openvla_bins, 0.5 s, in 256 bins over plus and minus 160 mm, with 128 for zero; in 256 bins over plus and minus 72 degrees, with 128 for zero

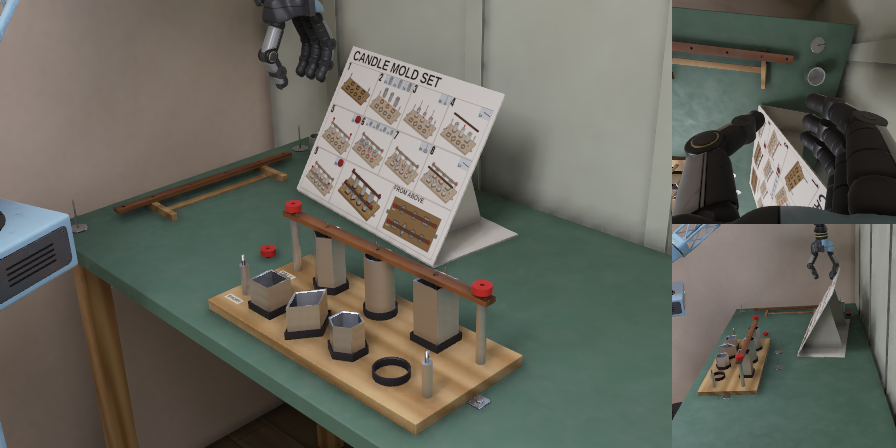R -78 -300 1825, 7 90 44, 73 -34 59, 51, tips 0 -39 176, 30 36 178, 0 36 178, -30 36 178. Base. Camera 719, -5 -90 -43

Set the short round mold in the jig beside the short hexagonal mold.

154 173 209 128 126 127 86 128 128 128 128 128 128 128 128 128 128 128 128 128 128 128
